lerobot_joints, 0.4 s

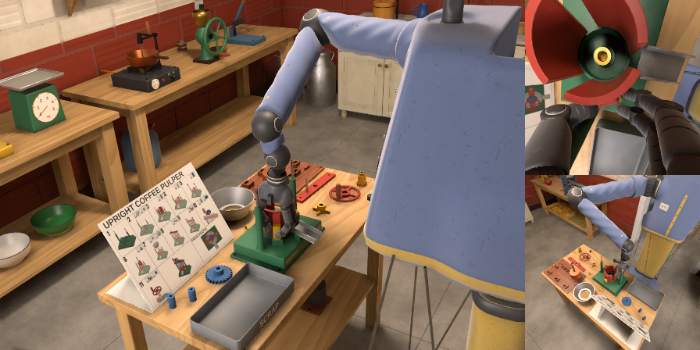R joints 90 31 -121 124 -66 -23 -3, 560 -126 105, 10 -3 -99, -99 -6 -10, 22, tips 0 -23 176, 15 25 179, -15 18 177. Torso joints 801. Base. Camera -177 1094 1057, 47 -75 -47, -86 -50 -6
{"j1.pos": 90.2, "j2.pos": 30.8, "j3.pos": -120.5, "j4.pos": 124.4, "j5.pos": -66.1, "j6.pos": -22.7, "j7.pos": -3.2, "grip.pos": 14, "thumb_x.pos": 0.0, "thumb_y.pos": -22.9, "thumb_z.pos": 176.0, "index_x.pos": 15.2, "index_y.pos": 25.4, "index_z.pos": 178.9, "middle_x.pos": -15.2, "middle_y.pos": 17.6, "middle_z.pos": 176.7, "t1.pos": 801.2, "forward.pos": 0.0, "left.pos": 0.0, "turn_left.pos": 0.0}

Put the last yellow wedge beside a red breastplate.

{"j1.pos": 90.2, "j2.pos": 30.8, "j3.pos": -120.5, "j4.pos": 124.4, "j5.pos": -66.1, "j6.pos": -22.7, "j7.pos": -3.2, "grip.pos": 23, "thumb_x.pos": 0.0, "thumb_y.pos": -29.5, "thumb_z.pos": 177.0, "index_x.pos": 15.2, "index_y.pos": 29.0, "index_z.pos": 177.8, "middle_x.pos": -15.2, "middle_y.pos": 28.0, "middle_z.pos": 177.8, "t1.pos": 801.2, "forward.pos": 0.0, "left.pos": -0.1, "turn_left.pos": 0.0}
